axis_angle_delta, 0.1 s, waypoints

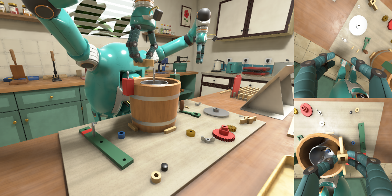R 463 -189 298, -1 -2 -100, -9 -100 2, 21, tips 0 -20 145, 12 18 146, -12 19 146. L 434 280 285, 0 -1 -100, 36 -93 1, 38, tips 0 28 146, 12 -27 147, -12 -27 147. Base. Camera 825 -518 296, -69 67 -28, 69 72 0

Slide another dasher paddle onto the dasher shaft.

right position: -4.6 6.3 3.0; rotation: 0.02 0.01 -1.00 2.9; gripper: 0.7; thumb: 0.0 1.2 -0.5; index: 0.0 -1.0 -0.4; middle: 0.0 -0.9 -0.3
left position: 0.0 0.2 0.0; rotation: 1.00 0.06 0.01 0.2; gripper: 3.9; thumb: 0.0 0.0 0.0; index: 0.0 -0.1 0.0; middle: 0.0 -0.1 0.0
base: -0.1 0.0 0.0
